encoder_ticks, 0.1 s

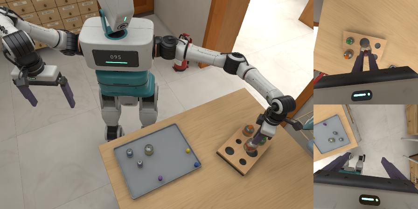R joints 145 28 -118 79 135 -102 44, 439 -178 1229, 0 0 -100, 0 -100 0, 128. L joints 86 76 -71 58 -98 102 -133, 418 645 985, 0 -1 -100, 91 -42 0, 17. Torso joints 363. Base. Camera 918 208 1871, -61 -2 -80, -4 100 1
3696,2365,708,2948,3588,889,2549,128,3022,2908,1236,2713,932,3209,534,17,363,0,0,2048

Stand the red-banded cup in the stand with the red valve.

3697,2365,709,2945,3589,887,2548,128,3038,2877,1236,2635,900,3206,483,0,362,0,0,2048
